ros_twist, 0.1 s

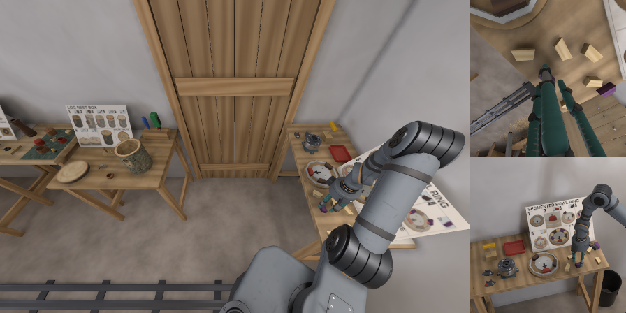R 518 6 45, 1 0 -100, 65 -76 1, 46. Base. Camera 3 212 822, 52 35 -78, 57 -82 0

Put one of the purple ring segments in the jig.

twist: {linear: {x: -0.003, y: -0.003, z: -0.045}, angular: {x: 0.00, y: 0.00, z: 0.00}}
gripper: {position: 0.046}
cmd_vel: {linear: {x: 0.000, y: 0.000}, angular: {z: 0.00}}
